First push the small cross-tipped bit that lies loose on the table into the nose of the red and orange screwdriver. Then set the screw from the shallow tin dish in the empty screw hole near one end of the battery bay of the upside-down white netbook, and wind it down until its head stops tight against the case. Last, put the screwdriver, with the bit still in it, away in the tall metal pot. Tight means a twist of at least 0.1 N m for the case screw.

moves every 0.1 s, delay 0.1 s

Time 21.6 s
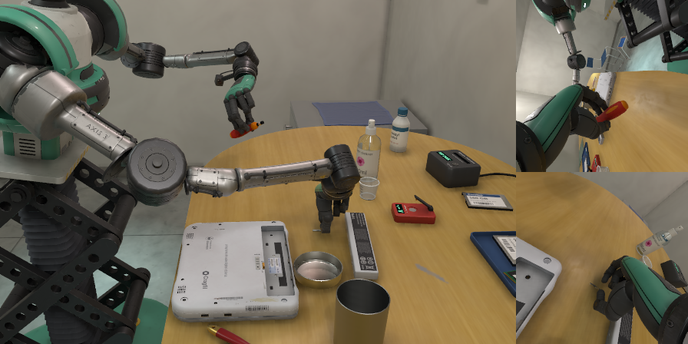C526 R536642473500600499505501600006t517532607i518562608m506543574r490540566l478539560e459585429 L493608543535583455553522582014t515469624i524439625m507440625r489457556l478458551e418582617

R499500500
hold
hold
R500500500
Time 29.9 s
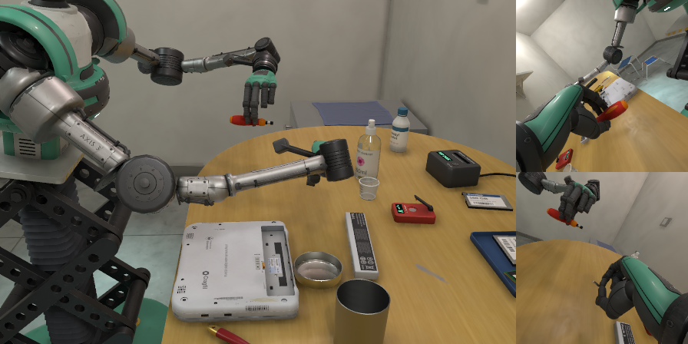C526 R530619491482585549527457586000t517539606i519551608m507545563r490543556l478542551e455591428 L497598530492588454511547588014t515469624i524439625m506440625r489457556l478458551e433584607

R492488519516505508500 L506491488498493516500
R492489518516505508500 L505491488499493516500e510497494
R493489519517506508500 L505491488499494516500e510496494
R492489518517506508500 L505491488498494516500
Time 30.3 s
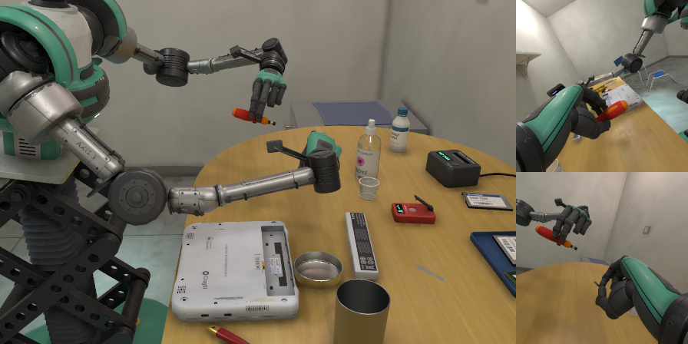C526 R527614499478571567538443573000t517539606i519551608m507545563r490543556l478542551e450597431 L499594525478584451494549587014t515469624i524439625m506440625r489457556l478458551e438584604

R492488519517506508500e485515508 L505491488498494517500
R491489519517506508500e485513503 L505491488498493517500
R489489519517505508500t502510495e484513504 L505491488499493516500
R488490518516505508500e482514505 L505492489499494515500
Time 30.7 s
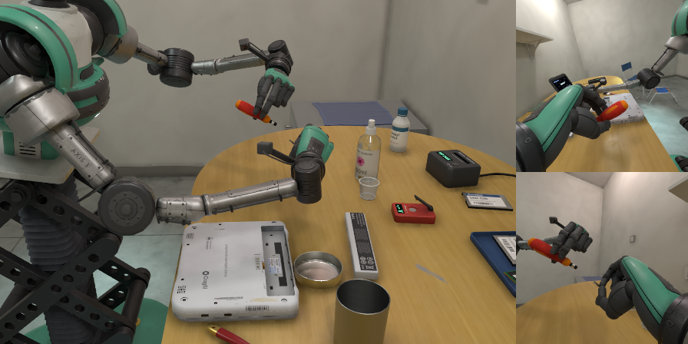C526 R523608508478547586553432550000t517539606i519551608m507545563r490543556l478542551e444604434 L500589519461574445471547584014t515469624i524439625m506440625r489457556l478458551e441584601

R488490517515505507500e482513504 L504492490499495514500
R489492513512504506500e485510502 L503494492499496511500
R492494509509503504500e489507502 L502495494499497507500
R495497505 L501497497499498504500
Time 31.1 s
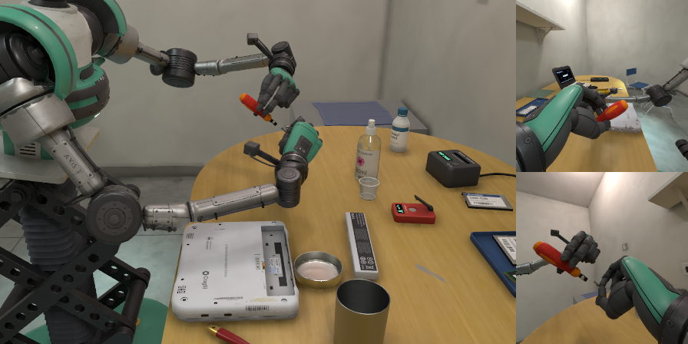C526 R519603515481527594563429533000t517539606i519551608m507545563r490543556l478542551e437609436 L502586515451565442457541581014t515469624i524439625m506440625r489457556l478458551e444583598

hold
hold
hold
R499500500
R497499500e499500495
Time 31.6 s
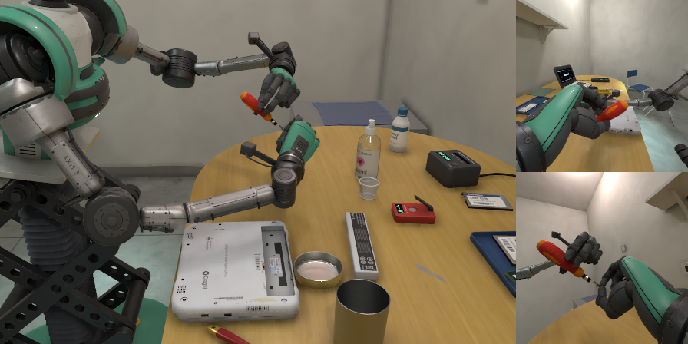C526 R518603516481525595563429531000t517539606i519551608m507545563r490543556l478542551e435610436 L502586515450563440455540580014t515469624i524439625m506440625r489457556l478458551e444583598

R497499500e499500494
R498499499 Lt502483494
R498499500
R498499500
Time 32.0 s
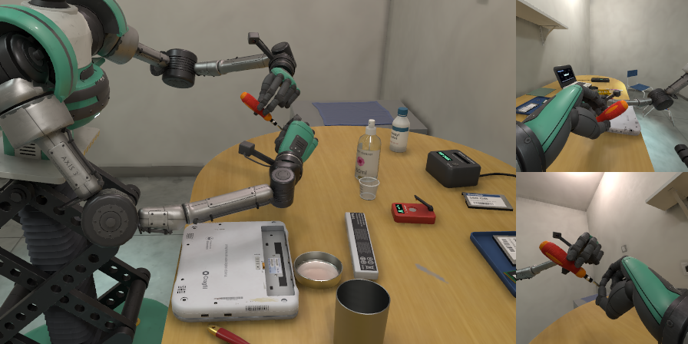C526 R517602516482525595563429531000t517539606i519551608m507545563r490543556l478542551e435610434 L502586515451563441456540580014t514468624i524439625m506440625r489457556l478458551e444584598

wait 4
R500499500
hold
hold
R499499500
hold
R499499500
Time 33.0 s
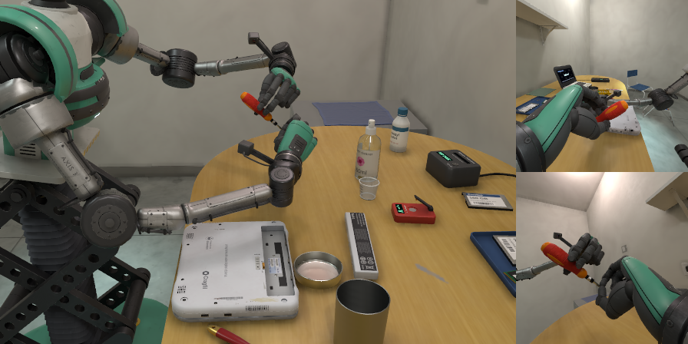C526 R517602516481525595563429531000t517539606i519551608m507545563r490543556l478542551e434610434 L502586515451563441456540580014t514468624i524439625m506440625r489457556l478458551e444584598

R499499500
R498499500
hold
R500500500t503510495i503489492
hold
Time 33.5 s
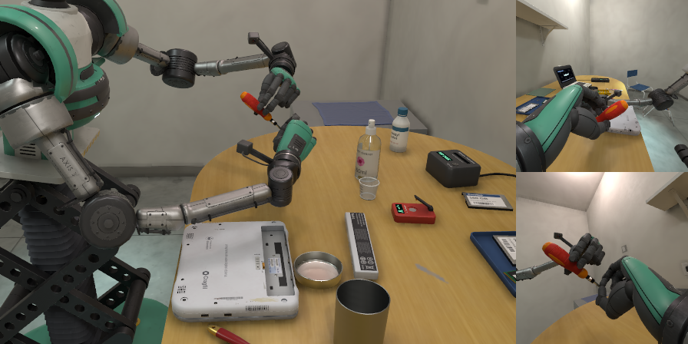C526 R516602516482525595563429531000t517539606i519551608m507545563r490543556l478542551e434610434 L502586515450563441456540580014t514468624i524439625m506440625r489457556l478458551e444584598

hold
R500499500
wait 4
R499499500
hold
R499499499
R499499499
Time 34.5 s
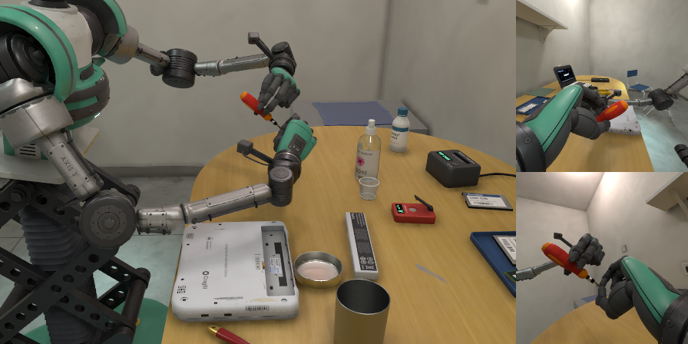C526 R516602516482525595563429531000t517539606i519551608m507545563r490543556l478542551e434610434 L502586515451563441456540580014t514468624i524439625m506440625r489457556l478458551e444584598

R499499500
R500500500
hold
hold
hold
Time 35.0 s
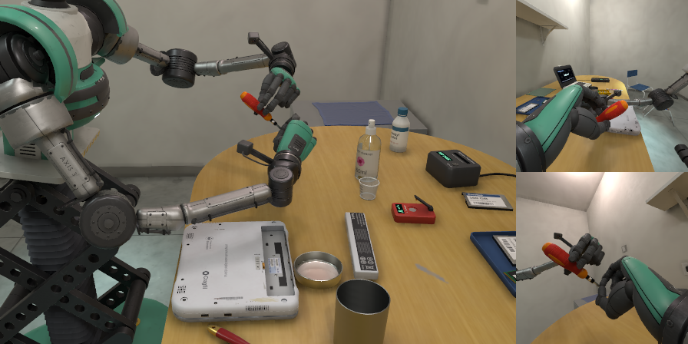C526 R516602516481525595563429531000t517539606i519551608m507545563r490543556l478542551e434610434 L502586515451563441456540580014t514468624i524439625m506440625r489457556l478458551e444584598

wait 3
R499499500498498500500
R499499501495495500500
R500499500494494500500
R501499500494494500500 Lt504483495
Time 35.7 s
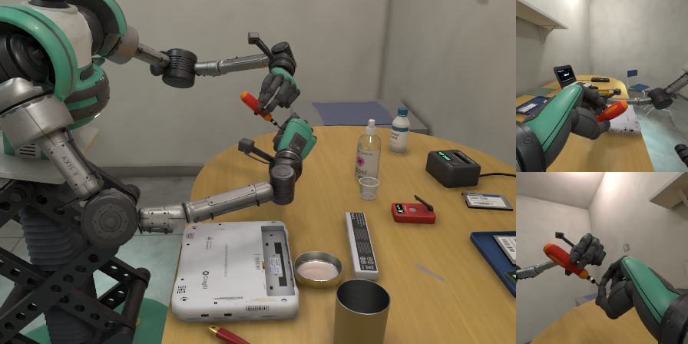C526 R516602516479526594562429534000t517539606i519551608m507545563r490543556l478542551e436609433 L502586515451563441456540580014t514468624i524439625m506440625r489457556l478458551e444584598

R500499500493494500500
R499498500493494499500 L499499500
R499498500494494499500
R500498500494494500500
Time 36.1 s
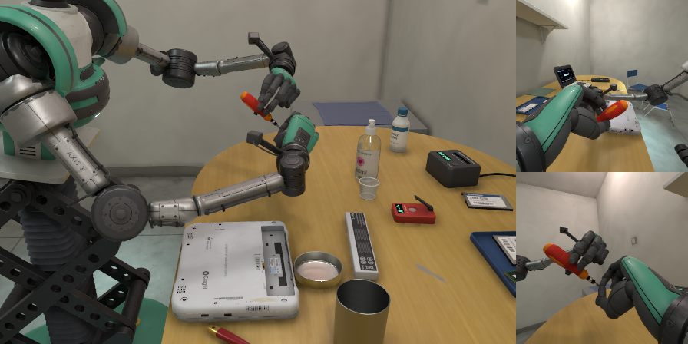C526 R516602516470536588558434547000t517539606i519551608m507545563r490543556l478542551e441605431 L502586515451563441456540580014t515468624i524439625m506440625r489457556l478458551e444584598

R500499500493494500500
R499499500493494499500
R499498500494494500500
R499498501494495500500
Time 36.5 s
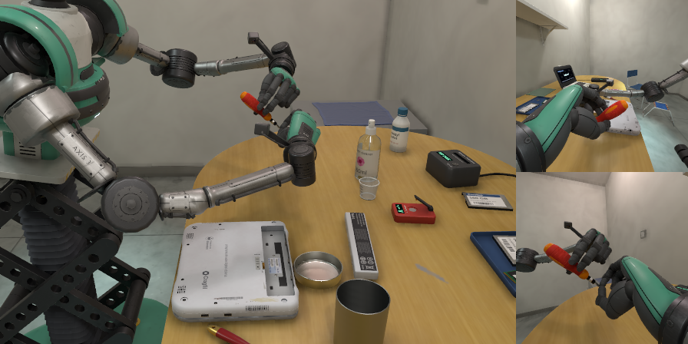C526 R515601515463544581553438558000t517539606i519551608m507545563r490543556l478542551e446601430 L502586515451563441456540580014t515468624i524439625m506440625r489457556l478458551e444584598

R500499500496497500500
hold
hold
R499499500
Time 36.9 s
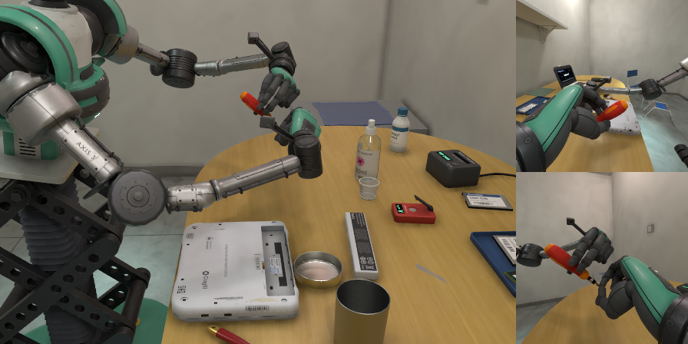C526 R515601515459549577550442564000t517539606i519551608m507545563r490543556l478542551e449598430 L502586515451563441456540580014t515468624i524439625m506440625r489457556l478458551e444584598

hold
R499499500
R498498500
R498497500
R498498500
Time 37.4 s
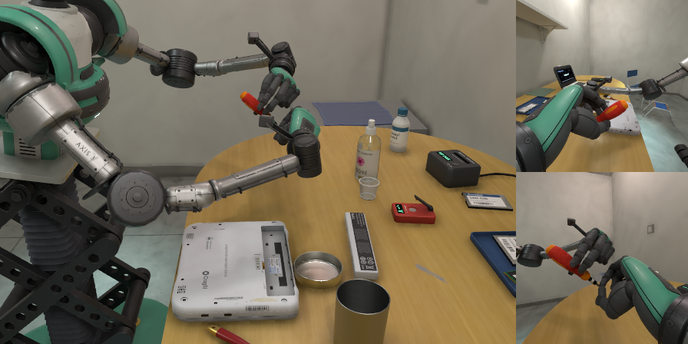C526 R515601515459549577550442564000t517539606i519551608m507545563r490543556l478542551e448599430 L502586515451563441456540580014t515468624i524439625m506440625r489457556l478458551e444584598

R497498500
R497498500
R498497500t503509496i503489491
R498497500
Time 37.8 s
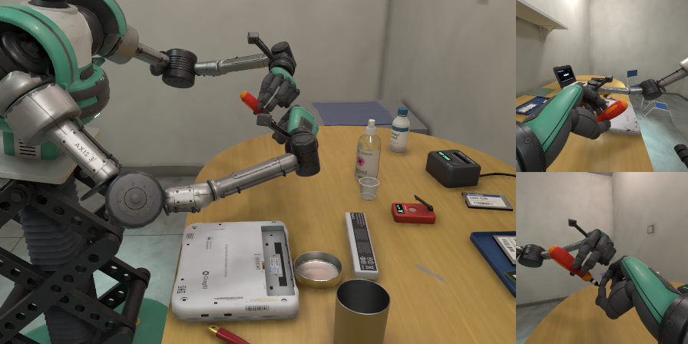C526 R514600515459549577550442564000t517539606i519551608m507545563r490543556l478542551e448599429 L502586515450563441456540580014t515468624i524438625m506440625r489457556l478458551e444584598

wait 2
R499498500t502507497i502491493 Lt501483495
Rt501503499i501496498
Rt500499500i500501500
hold
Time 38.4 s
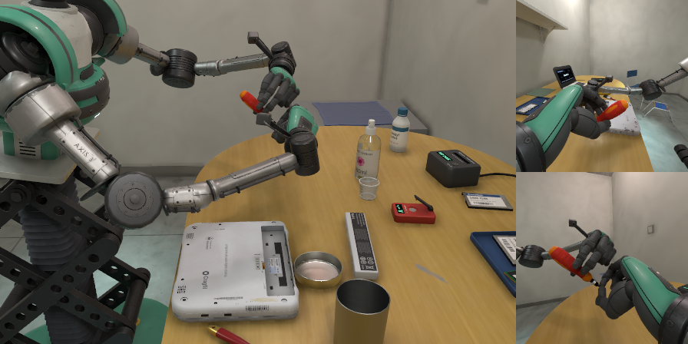C526 R513600515459549577550442564000t517539606i519551608m507545563r490543556l478542551e448599429 L502586515450563441456541580014t515468624i524439625m506440625r489457556l478458551e444584598

Rt500498500i499502500
Rt500497499i499503500
Rt500495500i499507500m500500501r500499501l500500501
Rt501492501i499512500m500500502r500497503l501498503
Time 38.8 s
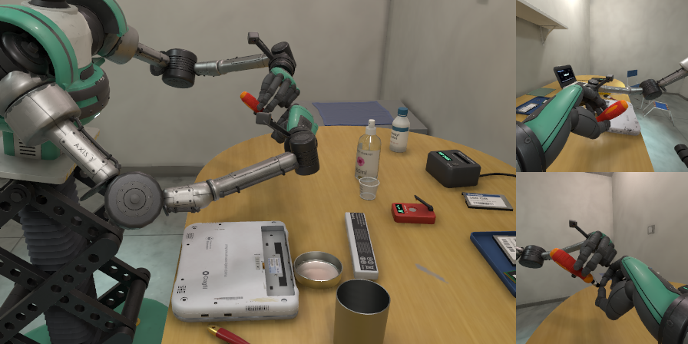C526 R513599515459549577550442564000t517537607i519553608m507545563r490543556l478542551e448599429 L502586515451563441456540580014t515468624i524439625m506440625r489457556l478458551e444584598

Rt501495501i499509500m500499507r500498506l501497504
Rt501498500i500504500m500498508r500500505l500499504
Rm500499507r500500503l500500502
Rm500500504r500500502l500500502
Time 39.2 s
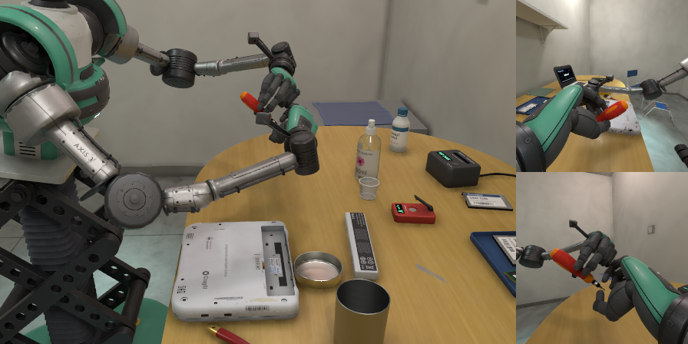C526 R513599515459549577550442564008t518531607i518564608m507544568r490540560l479540555e448599429 L502586515451563441456540580014t514468624i524439625m506440625r489457556l478458551e444584598

Rm500501502r500500502
Rr500500502l500500502
Rm500500501r500500502
R501500499r500500502l501500502
R503500498
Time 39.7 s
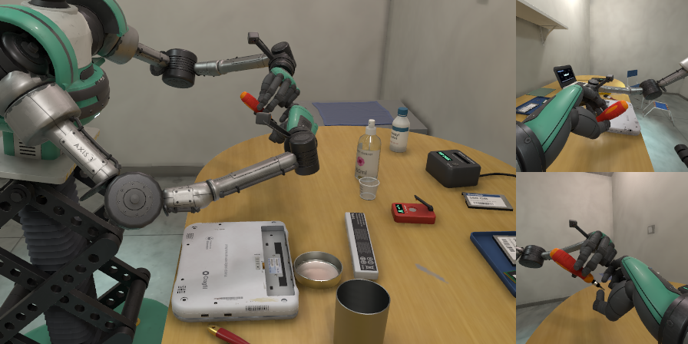C526 R513599515459549577550442564007t518531607i518563608m507544574r490541564l478540558e448599429 L502586515451563441456540580014t514468624i524439625m506440625r489457556l478458551e444584598

R506500496r500499501
R508501494l500499501
R511502492
R514502491
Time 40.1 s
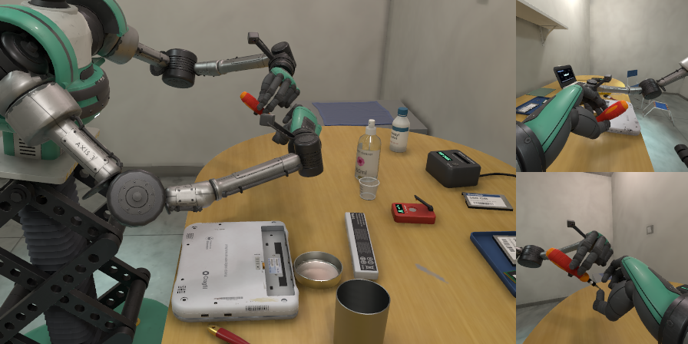C526 R515600514459549577550442564007t518531607i518563608m507543574r490540566l479539559e449598430 L502586515451563441456540580014t514468624i524439625m506440625r489457556l478458551e444584598

R515502490
R515502491
R509501495
R503500498
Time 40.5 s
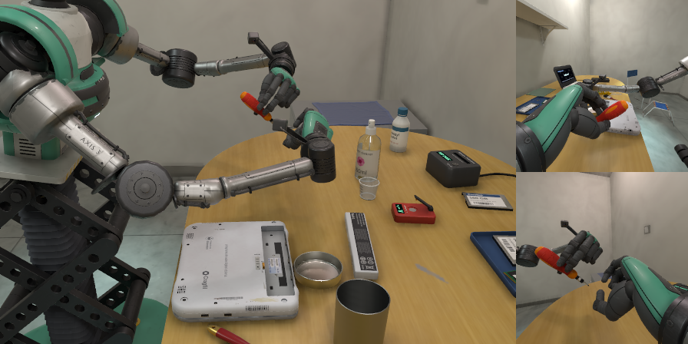C526 R522601510458548577550442564007t518531607i518563608m507543574r490540566l478539560e453595432 L502586515451563441456540580014t514468624i524439625m506440625r489457556l478458551e444584598

hold
hold
hold
Rt500497503i499503505m499500503
Rt500487513i499515515m499503520
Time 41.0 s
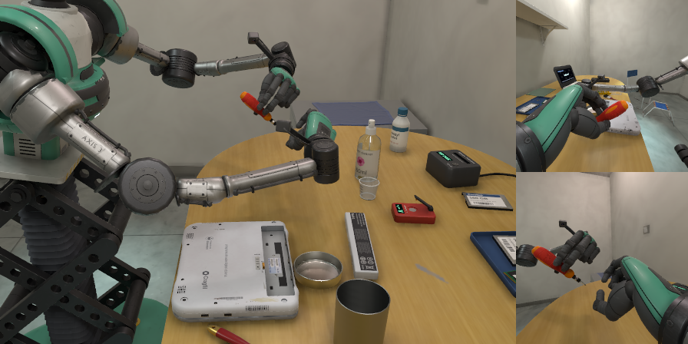C526 R522601509459549577550442564007t518531607i518563608m507543574r490540566l478539560e453594432 L502586515451563441456540580014t514468624i524439625m506440625r489457556l478458551e444584598

Rt499472518i502531517m498524542
Rt499463513i503533510m499547545
Ri505523502m501559530
Rt498484499i505510499m502537510
